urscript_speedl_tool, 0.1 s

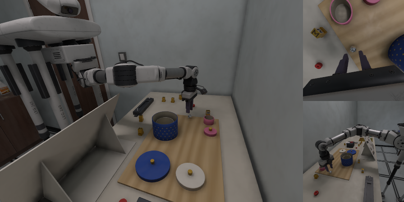R 191 393 719, 0 100 0, -60 0 -80, 33. Base. Camera 461, -4 40 91, 100 9 0

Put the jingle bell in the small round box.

speedl(in_tool([0.019, 0.002, 0.042, 0.00, 0.00, 0.00]), a=5)
rq_move(179)
set_base([0.000, 0.000, 0.00])
